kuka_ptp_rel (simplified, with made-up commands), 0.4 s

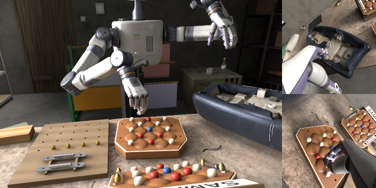R joints 42 40 -34 109 40 -86 30, 582 -212 82, 0 0 -100, 99 17 0, 0, tips 16 44 124, 24 51 125, 6 49 124, -10 43 57, -22 41 51. L joints 92 45 -59 110 69 -102 56, 541 190 311, 0 0 -100, -100 0 0, 96, tips 15 12 123, 21 -106 124, 4 -106 125, -13 -107 122, -28 -104 102. Torso joints 694. Base. Camera 1253 -477 436, -86 35 -36, 38 92 -2

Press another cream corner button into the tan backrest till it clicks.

R: PTP_REL {A1 -3.87, A2 3.65, A3 2.09, A4 1.23, A5 1.40, A6 3.02, A7 -1.31}
R: SET_thumb({thumb_x 0.0, thumb_y 0.0, thumb_z -1.0})
R: SET_ring({ring_x 0.4, ring_y 0.1, ring_z -1.5})
L: PTP_REL {A1 -0.05, A2 0.19, A3 0.08, A4 0.14, A5 0.06, A6 0.04, A7 -0.01}
